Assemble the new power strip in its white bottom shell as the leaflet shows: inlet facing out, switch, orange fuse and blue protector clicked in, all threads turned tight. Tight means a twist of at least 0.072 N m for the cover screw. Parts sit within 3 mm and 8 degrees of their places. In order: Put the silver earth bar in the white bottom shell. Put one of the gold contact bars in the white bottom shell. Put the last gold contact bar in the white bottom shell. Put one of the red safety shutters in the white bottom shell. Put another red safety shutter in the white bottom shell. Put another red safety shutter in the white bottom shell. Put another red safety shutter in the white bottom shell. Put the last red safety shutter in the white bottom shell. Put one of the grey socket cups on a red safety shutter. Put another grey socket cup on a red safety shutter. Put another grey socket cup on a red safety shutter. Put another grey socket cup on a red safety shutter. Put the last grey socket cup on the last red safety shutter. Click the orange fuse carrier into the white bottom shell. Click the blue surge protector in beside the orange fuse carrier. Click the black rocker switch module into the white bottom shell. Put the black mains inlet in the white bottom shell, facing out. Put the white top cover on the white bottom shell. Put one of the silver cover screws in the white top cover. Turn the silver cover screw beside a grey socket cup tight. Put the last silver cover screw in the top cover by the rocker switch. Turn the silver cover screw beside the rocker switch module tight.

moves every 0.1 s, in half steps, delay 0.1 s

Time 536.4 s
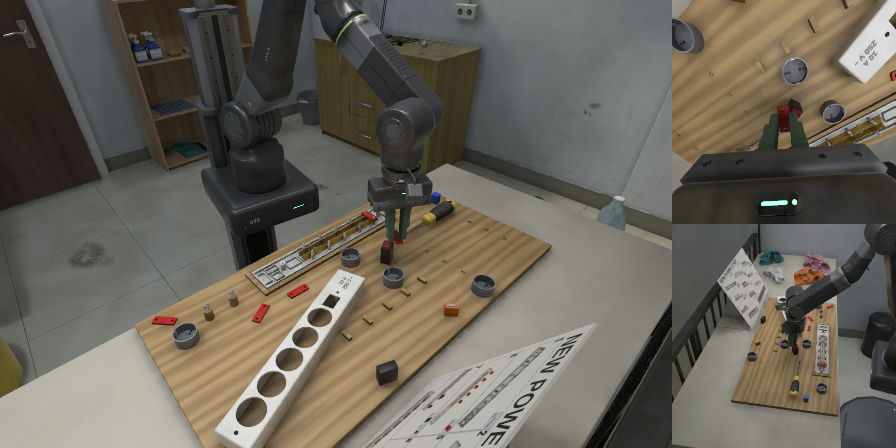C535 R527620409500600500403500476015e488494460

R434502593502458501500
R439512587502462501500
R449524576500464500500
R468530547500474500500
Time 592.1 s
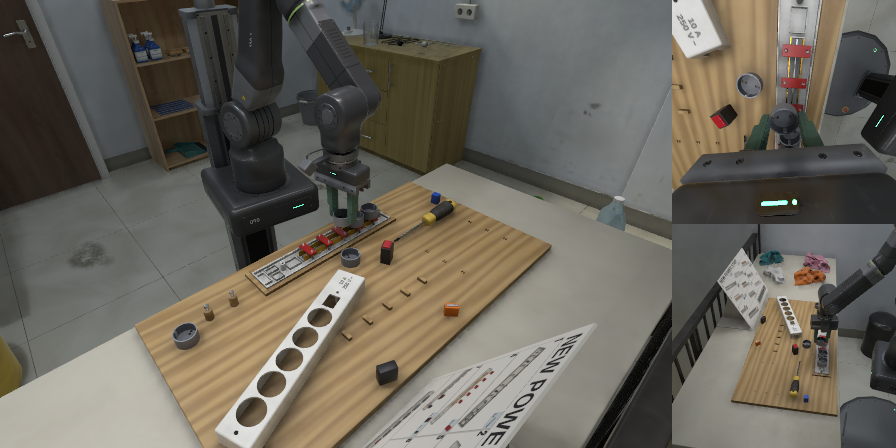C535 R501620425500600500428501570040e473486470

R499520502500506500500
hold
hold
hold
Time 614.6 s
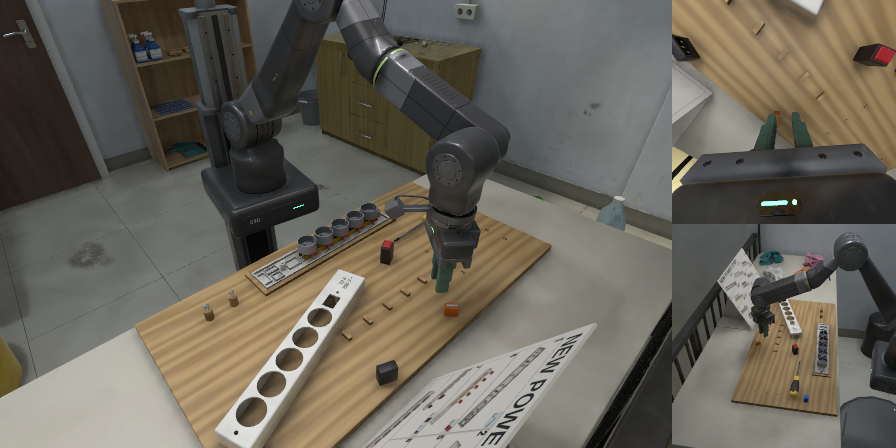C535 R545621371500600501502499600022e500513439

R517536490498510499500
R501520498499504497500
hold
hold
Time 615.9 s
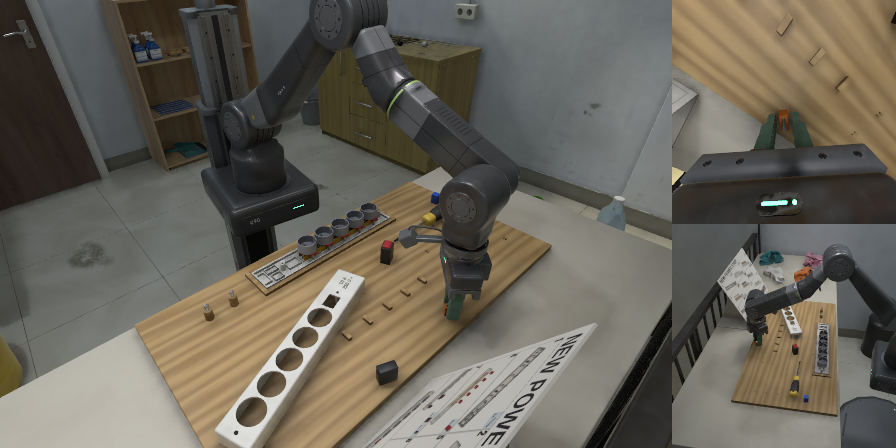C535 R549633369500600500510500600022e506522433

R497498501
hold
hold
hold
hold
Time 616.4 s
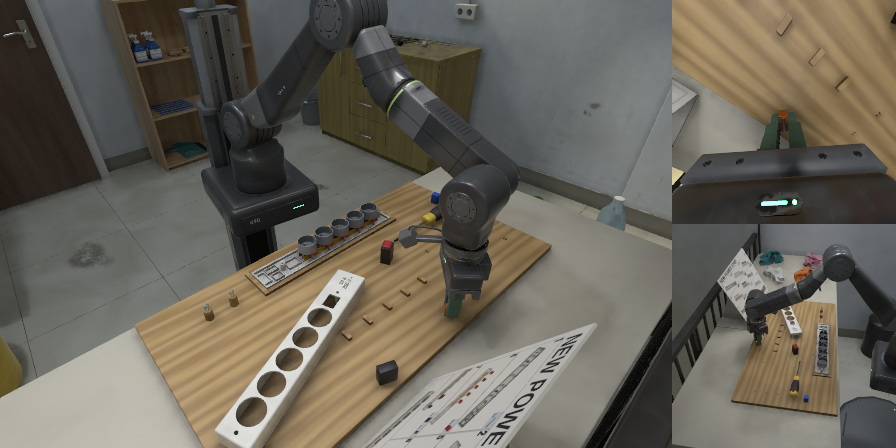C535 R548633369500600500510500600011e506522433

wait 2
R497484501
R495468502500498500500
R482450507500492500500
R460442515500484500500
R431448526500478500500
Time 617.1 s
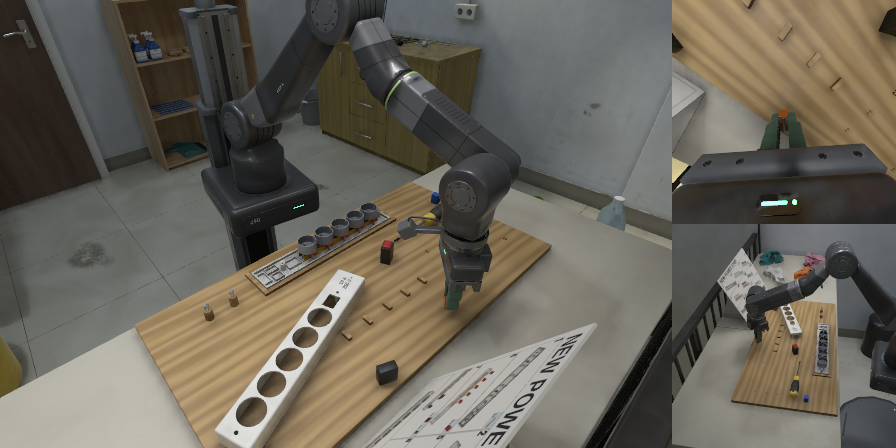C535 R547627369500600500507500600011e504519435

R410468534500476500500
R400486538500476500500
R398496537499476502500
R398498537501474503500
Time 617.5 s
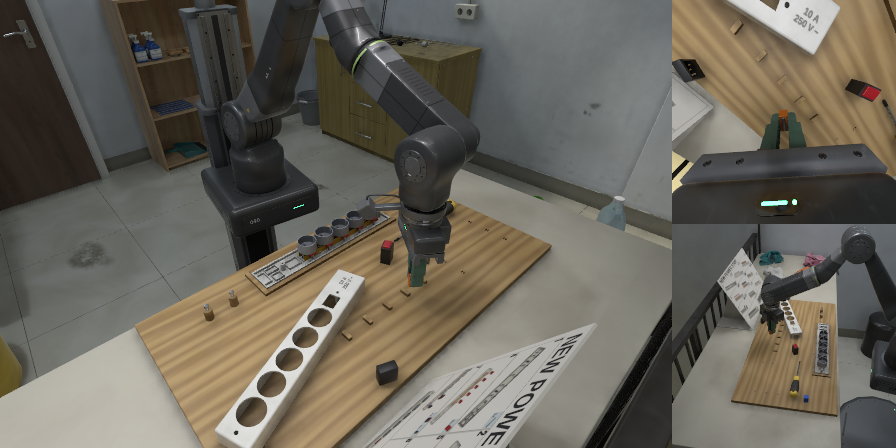C535 R530620376501600500490500599011e493506441

R399498540502472501500
R397498539500472500500
R397498539500472500500
R400498538502472501500
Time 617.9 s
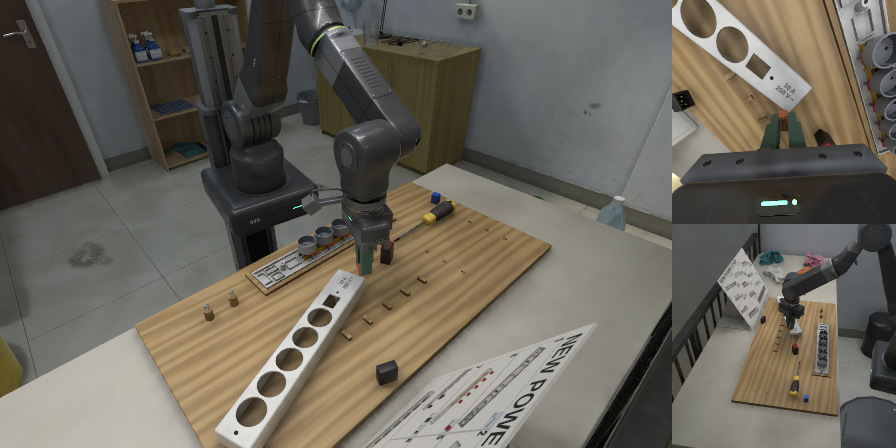C535 R508620384501600500470501595011e481497446

R400500538501472503500
R400500538499474502500
R399500540500476500500
R399504540500478500500
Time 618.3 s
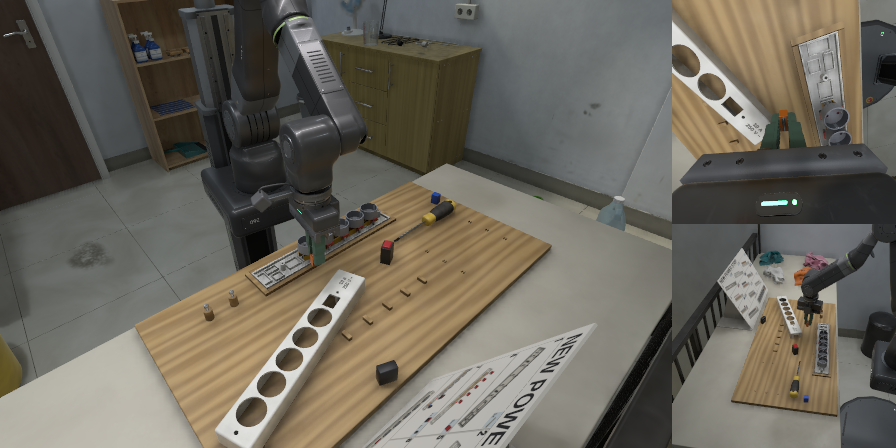C535 R486620392500600500451500587011e470492451

R405514536499480502500
R429530527499482502500
R454540519502486501500
R478538510502492501500
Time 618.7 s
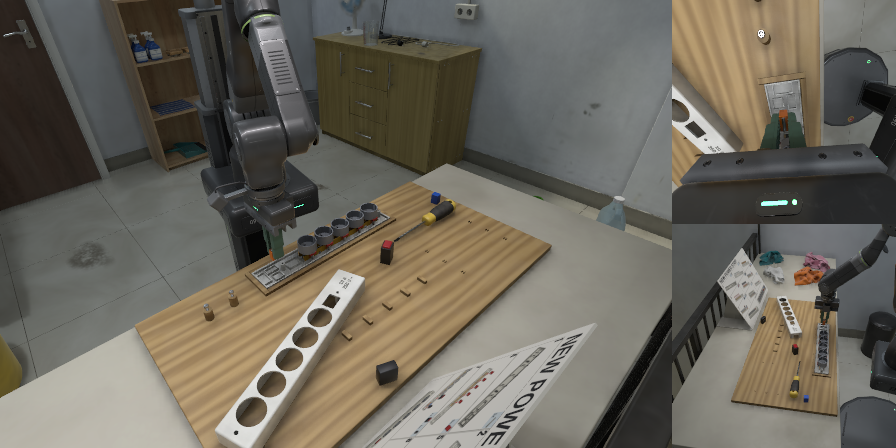C535 R467623399500600499438501579011e462489453

R492528503
R499514502
R502504501
hold
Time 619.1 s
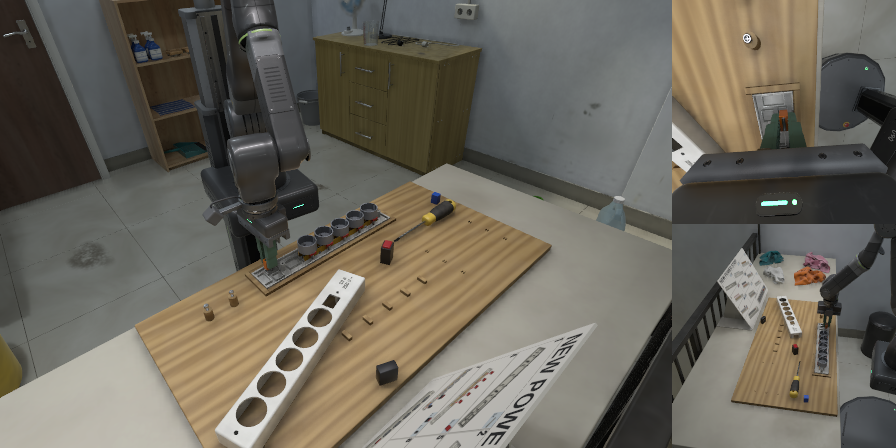C535 R464630400500600500436500576011e463492448

hold
hold
R500502500
R500506500
R500508500
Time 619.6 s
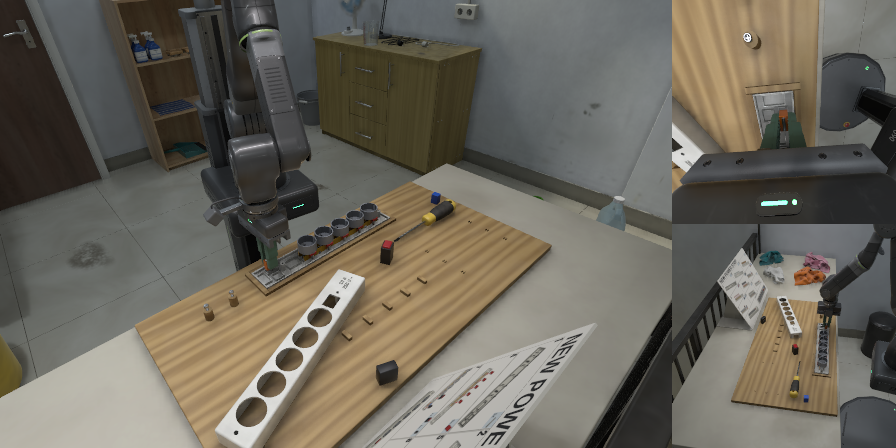C535 R464630400500600500436500576011e463492447

R500508500
R499508502
R499510502
hold
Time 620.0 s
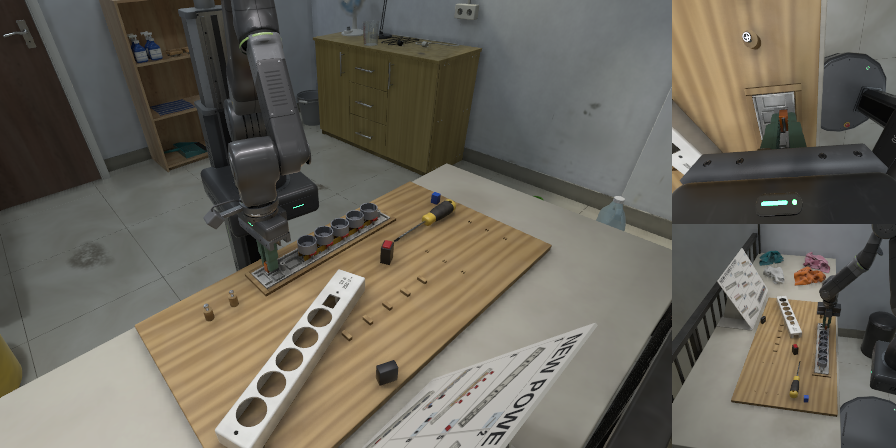C535 R464631400500600500436500577011e464492446

R500502500
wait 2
R499508502
R499512502
R499516502
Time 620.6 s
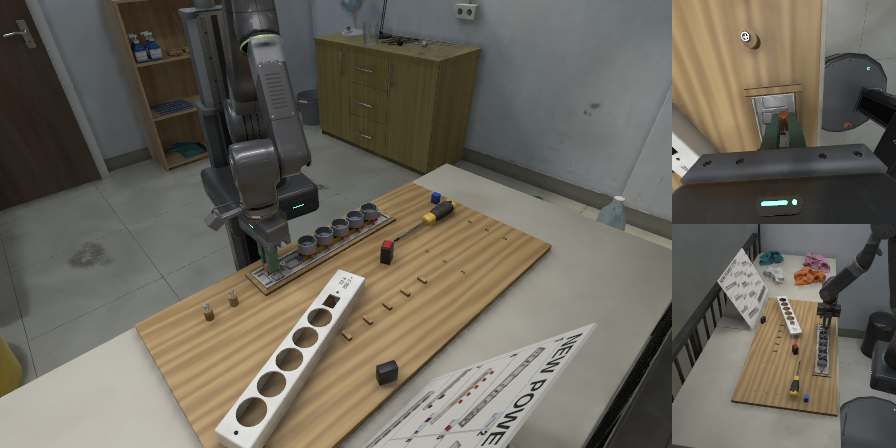C535 R464632400500600500436500576011e464493445

R499520502500498500500
R499522502
R500520500
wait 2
R500512500
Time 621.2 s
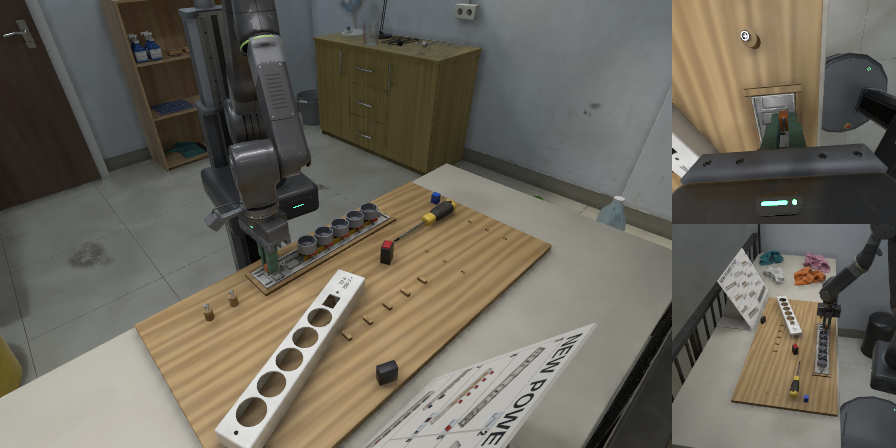C535 R464632400500600500435500576011e464493445

R500504500
R500502500
R500500500500500500510
R500500500500500500506
hold
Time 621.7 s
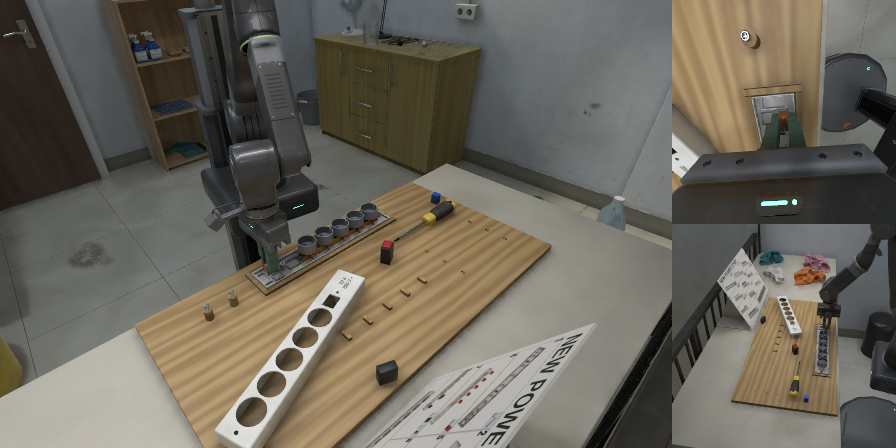C535 R464632400500600500435500576011e464493445

hold
hold
hold
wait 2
R499482502
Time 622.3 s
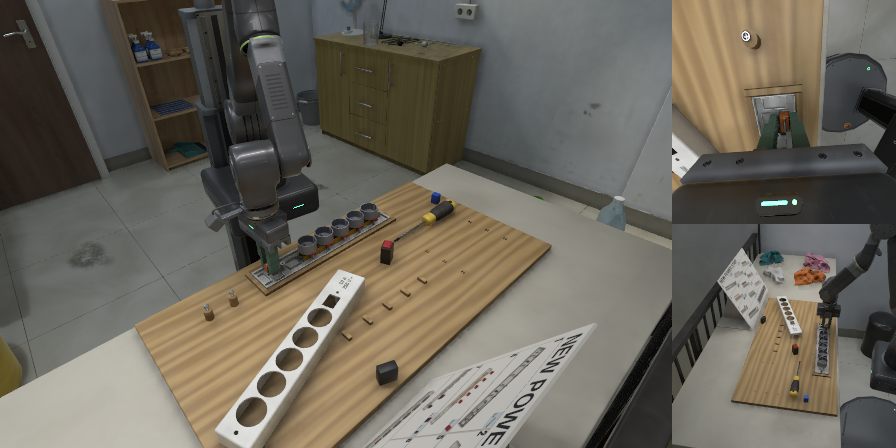C535 R464632400500600500435500576017e464493445

R501462503
R504450506
R514450513500498500507
R545462531
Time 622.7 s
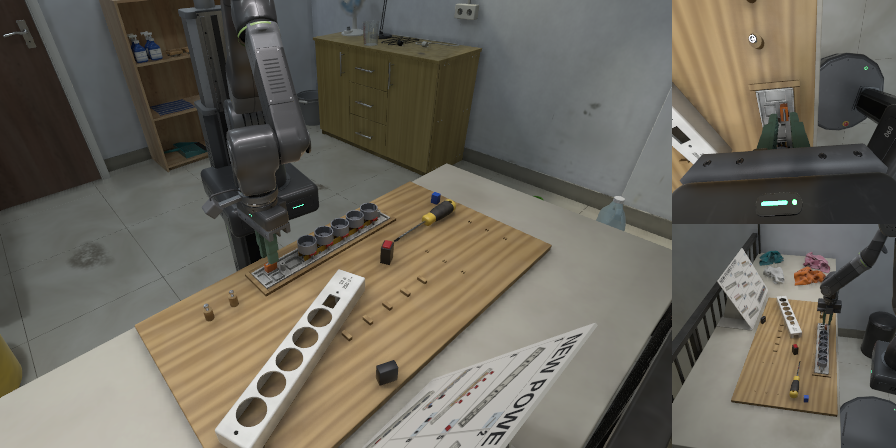C535 R466623401500600500435500576017e461489454

R576478550500498500500
R596490560
R599496564500496500500
R599500564500496500500
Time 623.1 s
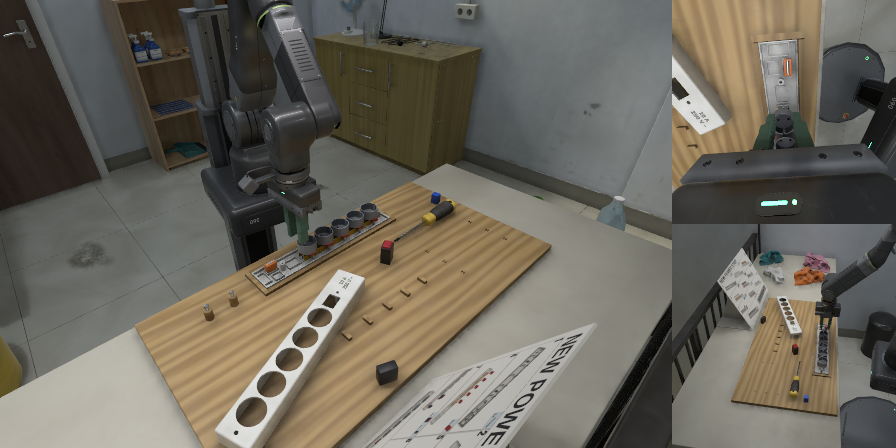C535 R481620411500600500434500575024e465486462

R599500564501496498500
R600500565501496498500
R600500565501494498500
R600500565
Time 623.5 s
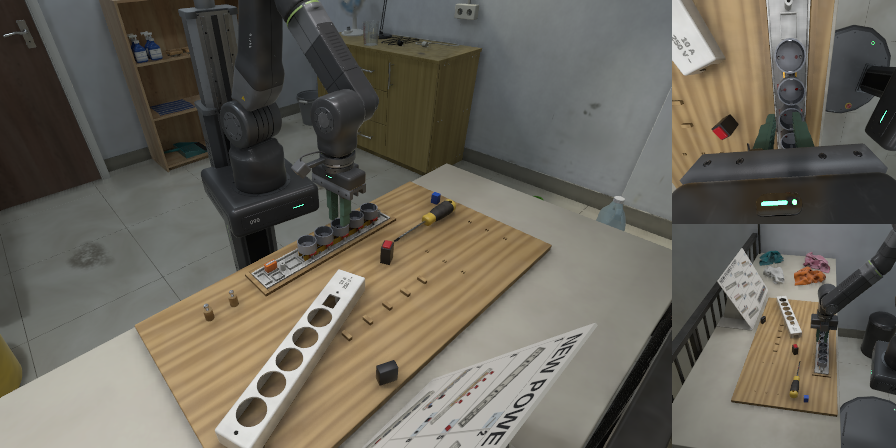C535 R505620426499600500431500572024e475486471

R599500564501496498500
R599502564501494498500
R599502562501494498500
R599500562501496498500
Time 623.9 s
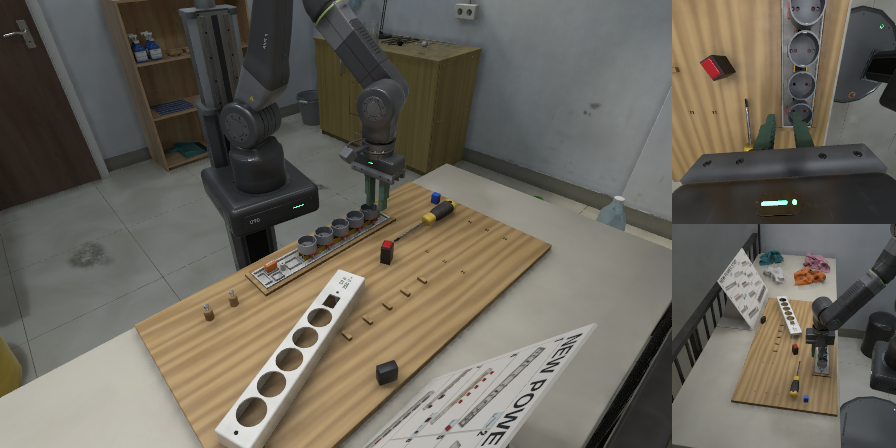C535 R527620440500600500428500569024e484488477

R599500564500496500500
R599500564500496500500
R599502564501496498500
R596506560
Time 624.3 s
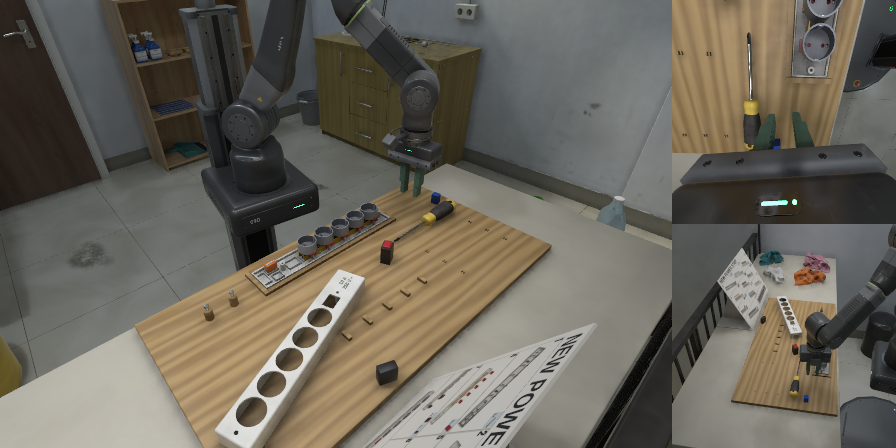C535 R548620454499600499426500567024e494492483

R586512554501498498500
R558520537
R529526519501498498500
R506518505
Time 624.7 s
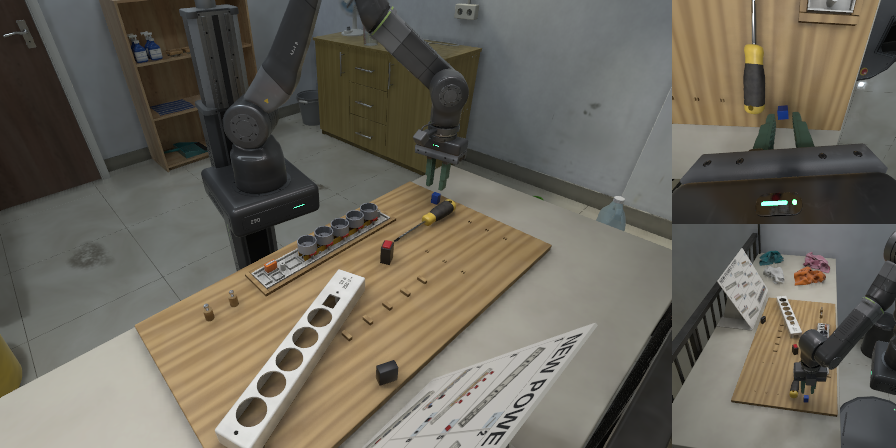C535 R561625462500600500425500566024e504497486

hold
hold
hold
hold
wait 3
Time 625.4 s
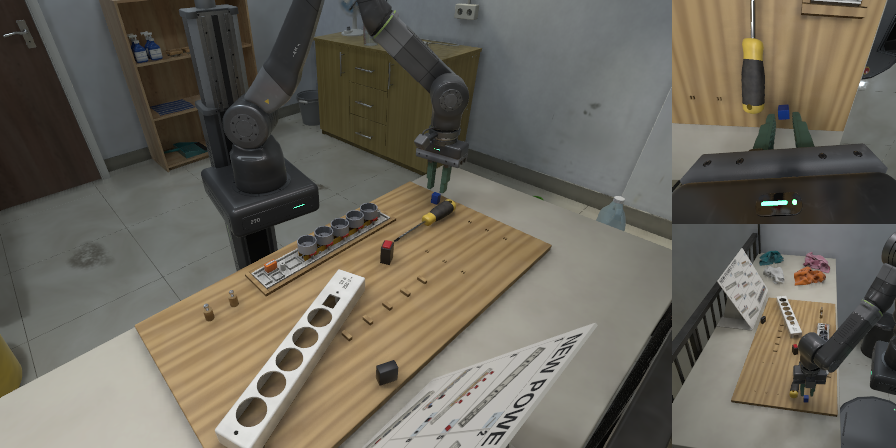C535 R561625462500600500425500566024e504498486

R498498499
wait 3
R497510501500502500500
R499522502500504500500
R500524500
R498518499
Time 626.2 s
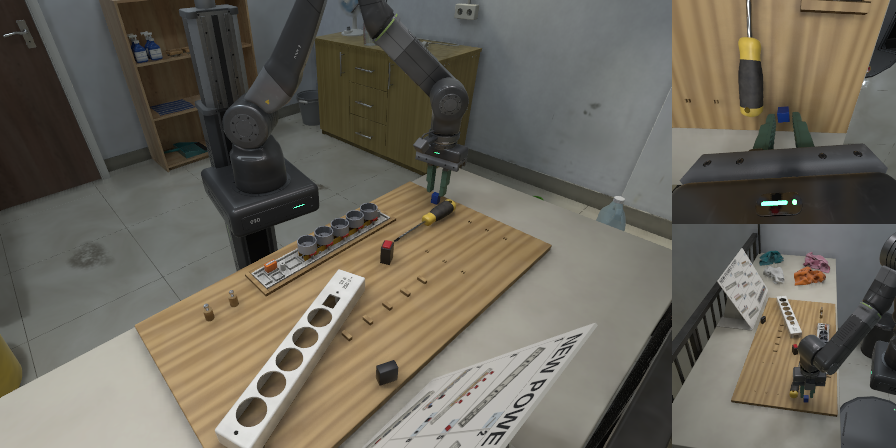C535 R562629462500600500426500568024e507499486

R497510501
R497504501
hold
R498498499500500500476
hold
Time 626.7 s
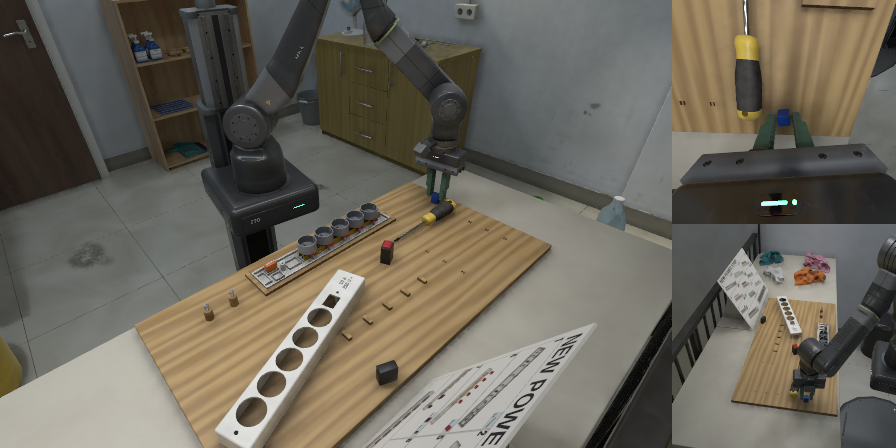C535 R562631462500600500426500568024e508500485

hold
hold
hold
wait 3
R497486501
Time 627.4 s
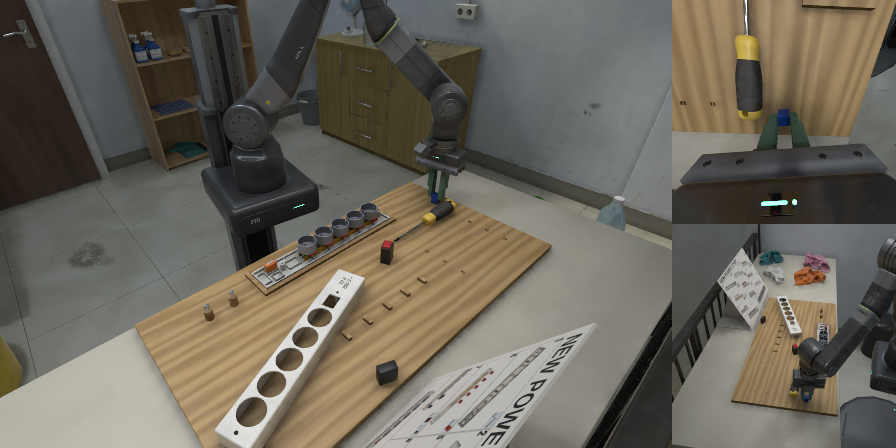C535 R562630462500600500426500568017e508500485

R496472498
R493454497500494500500
R484442491500486500500
R458440472500476500500
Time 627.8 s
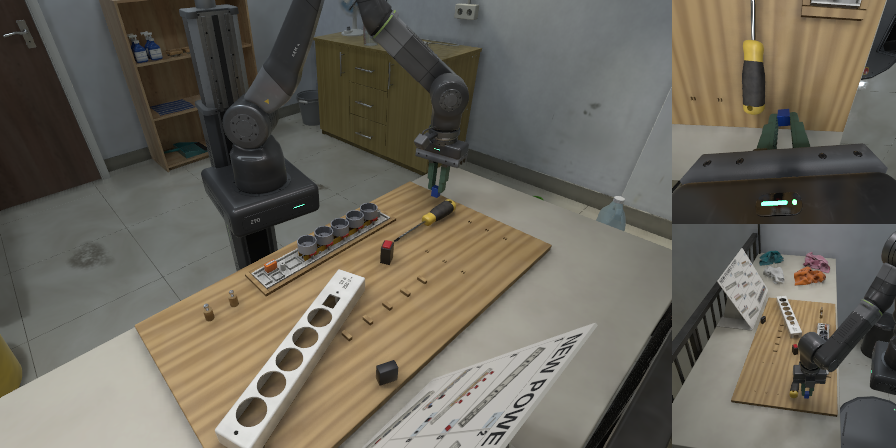C535 R560622461500600500423500564017e501496486

R432450452500470500500
R417470441500468500500
R411488438499466502500
R408496437499464502500
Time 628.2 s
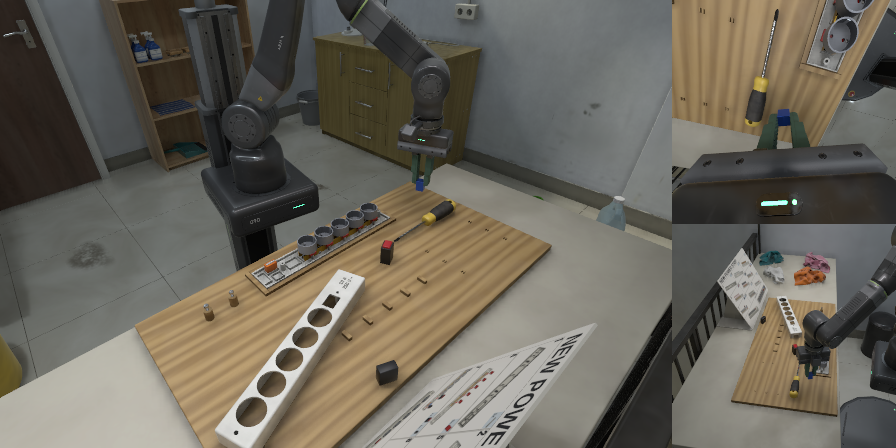C535 R544615449500600500410500544017e489489482

R408498437500464500500
R406498436500462500500
R408500437499460502500
R408500437499458502500
